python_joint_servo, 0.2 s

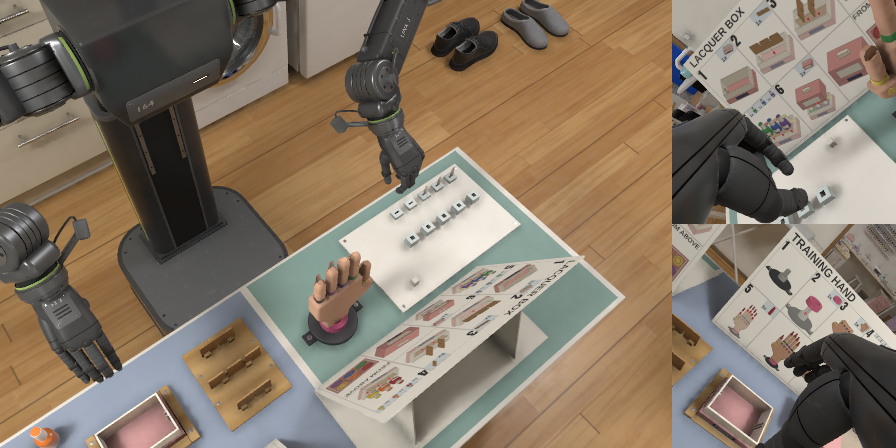R joints 127 81 -117 121 -105 67 -138, 480 -340 1045, 0 0 -100, 100 0 0, 81, tips 13 -10 103, 18 89 104, 3 90 105, -11 90 102, -24 88 86. L joints 120 59 -124 124 60 -61 77, 501 223 986, 1 0 -100, -100 -4 -1, 7, tips 13 -25 105, 13 -53 105, 5 -37 62, -8 -34 55, -18 -33 50. Torso joints 699. Base. Camera 921 -295 1880, -39 36 -85, 62 78 4
right.servo_j([2.212, 1.418, -2.045, 2.105, -1.830, 1.163, -2.401])
right.gripper.move(0.081)
right.move_thumb(0.013, -0.010, 0.103)
right.move_index(0.018, 0.089, 0.104)
right.move_middle(0.003, 0.090, 0.105)
right.move_ring(-0.011, 0.090, 0.102)
right.move_little(-0.024, 0.088, 0.086)
left.servo_j([2.092, 1.033, -2.170, 2.171, 1.048, -1.070, 1.335])
left.gripper.move(0.007)
left.move_thumb(0.013, -0.025, 0.105)
left.move_index(0.013, -0.053, 0.105)
left.move_middle(0.005, -0.037, 0.062)
left.move_ring(-0.008, -0.034, 0.055)
left.move_little(-0.018, -0.033, 0.050)
torso.move(0.699)
base.move(0.000, 0.000, 0.000)

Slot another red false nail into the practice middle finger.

right.servo_j([2.212, 1.418, -2.046, 2.105, -1.831, 1.164, -2.400])
left.servo_j([1.996, 1.228, -2.170, 2.164, 0.963, -0.990, 1.169])
left.gripper.move(0.008)
left.move_little(-0.018, -0.034, 0.049)
